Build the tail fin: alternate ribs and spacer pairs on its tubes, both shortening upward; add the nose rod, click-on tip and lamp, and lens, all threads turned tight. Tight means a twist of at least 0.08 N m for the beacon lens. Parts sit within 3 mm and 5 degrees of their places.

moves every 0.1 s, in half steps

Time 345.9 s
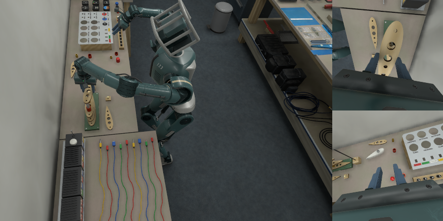C554 R436771605435575488482499598032e535754642 L418775469499600499400499494045e481709428

L475512489500470500500
L481508493500480500500
L489504496501490502500
hold
L500500500500500500500
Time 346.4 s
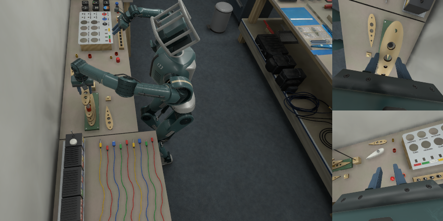C554 R436771604435575488482499598032e535754643 L414776468498600500402498481045e479710429

hold
hold
L501510502
L501518502
L501524502
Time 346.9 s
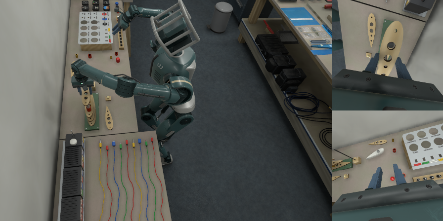C554 R436771604435575488482499598032e535754643 L414779468499600500402498481045e479711429

L500524500
L500526500
L500528500
L500534500
L500538500
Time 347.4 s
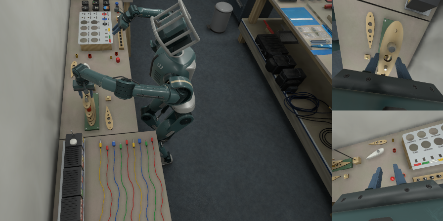C554 R436771604435575488482499598032e535754643 L414787468499600500402499481045e477714429

L500540500
L500540500
L500538500
L500534500
L500526500
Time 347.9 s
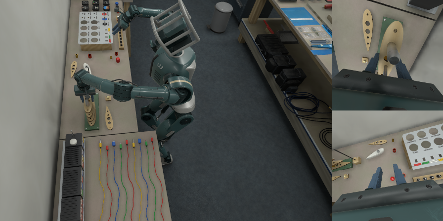C554 R436771604435575488482499598032e535754643 L414797468499600500402499481045e475719429

L500518500
hold
L500502500
hold
hold
R483516501501502502509 L500502500499500498514
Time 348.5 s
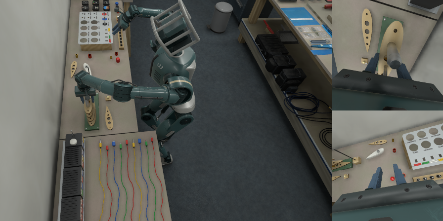C554 R436771605434575489482499598032e535754643 L414798468499600500402499481045e475720429

R466536502501504502500 L500496500e501492508
R447556504501508502500 L501474502500502500500
R437568506500510504500 L504444500499506503500
R433572506500510504500 L518418501493516503500
R433574506500510504500 L529400502487526501500
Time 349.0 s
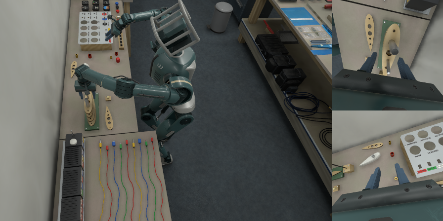C554 R420787606432573494489499599041e526751644 L417785468497600496401497489059e478713429

R431576507500510504500 L534392502485532500500
R428576506500510504500 L534392502485534500500
R430574505500510504500 L534392502483534501500
R430574505502510504500 L536394501483534501500
R431574507502510504500 L537404494483534501500
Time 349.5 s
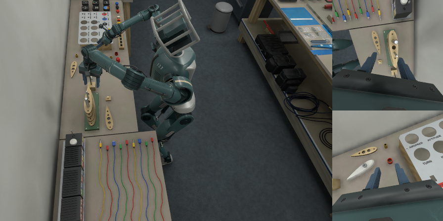C554 R401807607429570500498498600041e506747642 L426756469493598482402497521059e487698431

R430574505500510504500 L538414483484534503500
R430572505499510503500e414502469 L541440464485534505500
R434568505499510503500e417504463 L544464447485536507500
R447552504500508504500 L547494429486534508500
R463540501499506503500 L548514413489534509500e572500411
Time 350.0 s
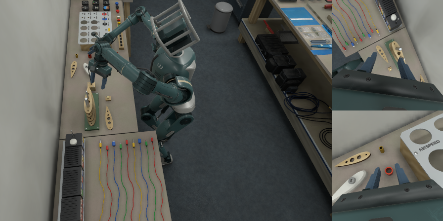C554 R385825609427569505506499600041e484749633 L438746455479594473414496551059e501691420

R481518502501504502500 L548528406490532511500
R494504501 L548532406491532513500
L549534408490532511500e577558398
L549534408490532511500e578582395
L548534406490532511500e582608400
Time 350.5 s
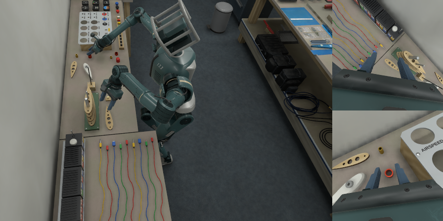C554 R384826609427568507508499600041e482750631 L451755430461588473434494575059e522703393

R500500500 L546532407490532511500
L549534408490532511500
L548532411491530513500
L549534408491530513500
L547532409490530511500
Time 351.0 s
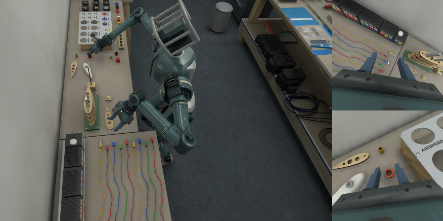C554 R384826609427568507508499600041e482750632 L464764405444580480460495591059e550739376

L549532408488532512500
L546530411488530512500
L537528426491524509500
L528520446494518505500
L515510474497510503500
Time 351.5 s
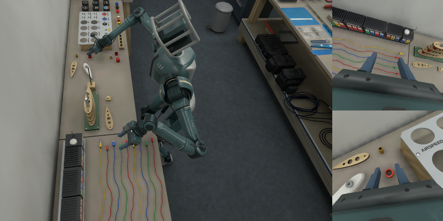C554 R384826609427568507508498600041e482750632 L474770387434574487481500598059e571771386

hold
hold
hold
hold
R500520500
R500538500
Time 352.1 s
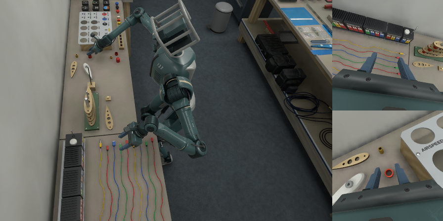C554 R384828609427568507508498600041e481750631 L475771386434574488482500598059e572773386

R500542500
R500532500
R502524499
R499518498
R499510498
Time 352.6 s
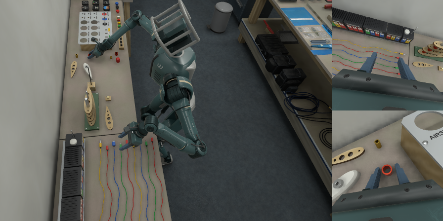C554 R384836609427568507508498600041e479755629 L474771387434574488482500598059e572773386

R500504500
hold
R501500502500500500476
hold
hold
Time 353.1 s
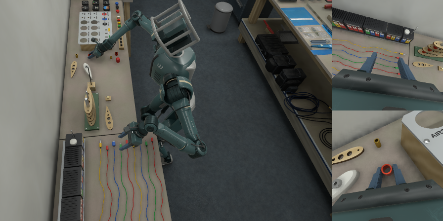C554 R384836609427568507508498600027e479755629 L474771386434574488482500598059e572773386

hold
hold
hold
R503478492
R507456481500498500500
R517446451500492500500e511474510
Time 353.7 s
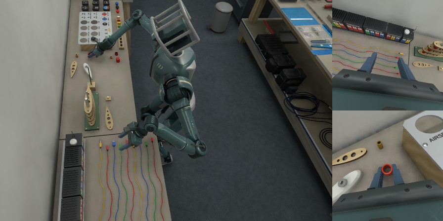C554 R384832607427568506507498600026e480753630 L474771387434574488482500598059e572773386

R528446422500486500500
R534446406500484500500
R535448403500486500500
R535446401500486500500
R535448401499484498500e489482496
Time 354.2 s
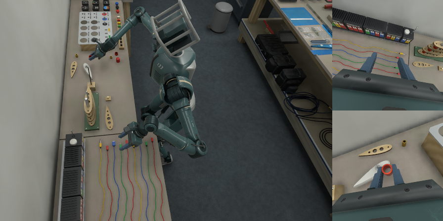C554 R393817584427568497494498600026e482749632 L474771387434574488482500598059e573773387

R535446403499484498500e483480490
R535446403500486500500e479484487
R536448400500484500500e474486481
R535448401498484501500e470482478
R535448403498484501500e465480472
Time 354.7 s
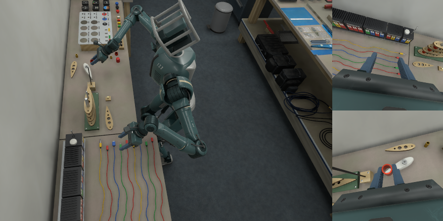C554 R403803557428568486480499598026e476744628 L474771387434574488482500598059e572773386

R537446402500486500500e461480467
R536446400500486500500e454474457 Le503496501
R536446400500484500500e455472452
R535446403500484500500e456470450
R537448402500484500500e456468441
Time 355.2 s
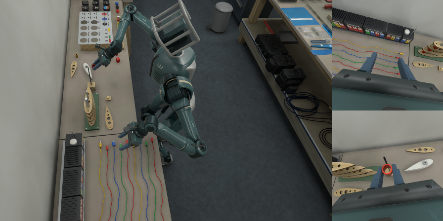C554 R413789531431568476467499594026e465737616 L474771386434574488482500598059e573772386

R536446400500484500500e457464434
R535448403499486498500e461464428
R531450398499484498500e463466422
R524458393500484500500e465468417
R514470390500484500500e468478409
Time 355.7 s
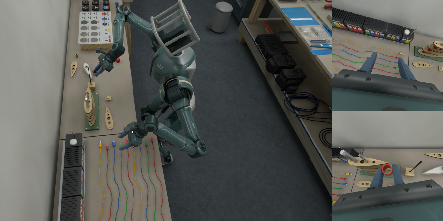C554 R421776504435568467454499589026e454728596 L474771387434574488482500598059e573772386

R504480386498482501500e472486409
R490492386498482501500e476496408
R482502386500482500500e480508406
R477508385500484500500e485512408
R476510392499484503500e491514412
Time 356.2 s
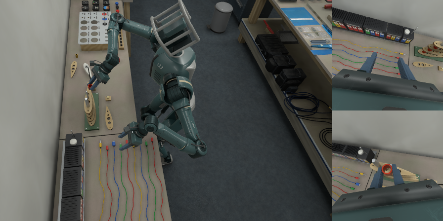C554 R418774474441569458441498580026e448727571 L474771386434574488482500598059e573772386

R480508412499486503500
R486506439498490501500
R490502467
hold
hold
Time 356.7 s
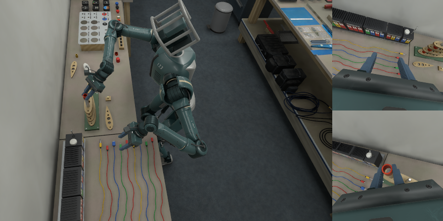C554 R415775459444568453435499576026e448730559 L474771386434574488482500598059e573772387

hold
hold
R500510500
R498520501
R500526500
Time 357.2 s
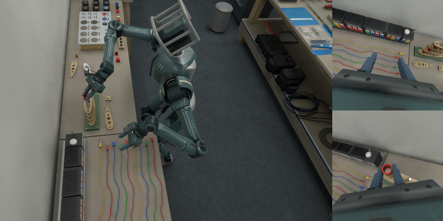C554 R415777460444568453435499576026e448731559 L474771386434574488482500598059e573772387

R500530500
R500548500
R500562500
R500564500e498528495
R500554500e498524496
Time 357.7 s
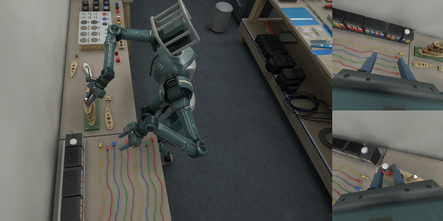C554 R415790460444568453435499576026e447738558 L474771387434574488482500598059e573772386

R500534500
R500520500
R501510502
hold
hold
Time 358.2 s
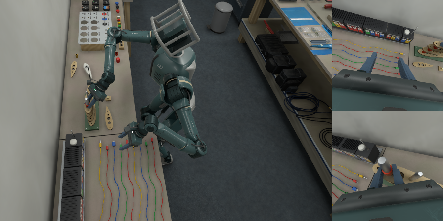C554 R415795460443568453435499576026e446741558 L474770386434574488482500598059e573772386

R500502500502500499516
hold
hold
hold
R501498502500500500491
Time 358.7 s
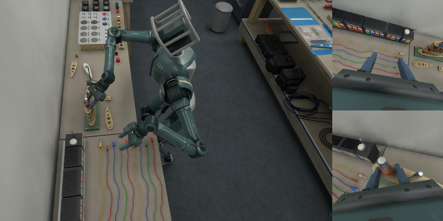C554 R415795460444568453435498576042e447741558 L474771387434574488482500598059e573772386

R512484512
R527470530498502501500
R541484556498510501500
R550512578500516500500
R556528591500518500500e500506555
